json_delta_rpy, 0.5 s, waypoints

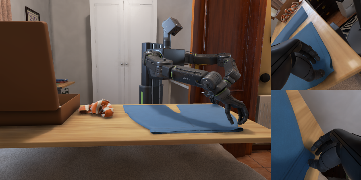R 722 -335 835, 25 -19 -95, 64 77 1, 18, tips 12 24 104, 19 55 106, 3 53 105, -10 55 102, -23 57 92. L 464 10 828, 0 0 -100, 56 83 0, 22, tips 12 -22 104, 18 -57 105, 3 -57 105, -10 -57 102, -24 -59 92. Base. Camera 1017 -1152 1090, -75 64 -15, 65 76 0

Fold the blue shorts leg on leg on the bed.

{"right": {"position": {"x": -4.1, "y": -5.6, "z": -0.3}, "rotation": {"roll": 1.5, "pitch": 1.0, "yaw": 0.1}, "grip": 0.44, "thumb": {"thumb_x": 0.7, "thumb_y": -9.0, "thumb_z": 0.8}, "index": {"index_x": -0.9, "index_y": 8.2, "index_z": -0.9}, "middle": {"middle_x": -0.1, "middle_y": 10.6, "middle_z": 0.0}, "ring": {"ring_x": 0.0, "ring_y": 8.7, "ring_z": 0.0}, "little": {"little_x": 0.0, "little_y": 8.3, "little_z": 0.0}}, "left": {"position": {"x": -3.8, "y": -5.1, "z": 0.5}, "grip": 0.48, "thumb": {"thumb_x": -0.1, "thumb_y": 8.4, "thumb_z": 0.0}, "index": {"index_x": 0.0, "index_y": -8.9, "index_z": 0.0}, "middle": {"middle_x": 0.0, "middle_y": -8.4, "middle_z": 0.0}, "ring": {"ring_x": 0.0, "ring_y": -8.5, "ring_z": 0.0}, "little": {"little_x": 0.6, "little_y": -8.2, "little_z": 0.0}}, "base": {"forward": 0.1, "left": 0.1, "turn_left": 0.0}}
